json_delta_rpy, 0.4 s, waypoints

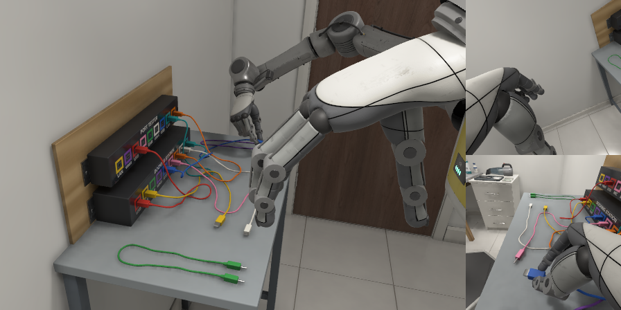R 538 -442 59, -46 23 -86, 43 90 1, 3, tips 16 37 134, 17 64 135, 7 49 67, -12 46 60. L 463 402 397, 0 0 -100, -100 0 0, 104, tips 9 10 133, 25 -112 135, 6 -113 135, -11 -113 131. Base. Camera 535 696 585, 6 -89 -46, -100 -8 4

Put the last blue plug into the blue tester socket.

{"right": {"position": {"x": -8.6, "y": 14.2, "z": 18.4}, "rotation": {"roll": -1.8, "pitch": -1.8, "yaw": 17.9}, "grip": 0.00, "thumb": {"thumb_x": 2.1, "thumb_y": 27.3, "thumb_z": -11.1}, "index": {"index_x": 5.1, "index_y": -26.1, "index_z": -11.9}, "middle": {"middle_x": 0.0, "middle_y": 0.0, "middle_z": -0.1}}, "left": {"position": {"x": -0.2, "y": 0.1, "z": 0.2}, "rotation": {"roll": -0.1, "pitch": -0.1, "yaw": 0.0}}, "base": {"forward": -0.1, "left": 0.0, "turn_left": 0.0}}
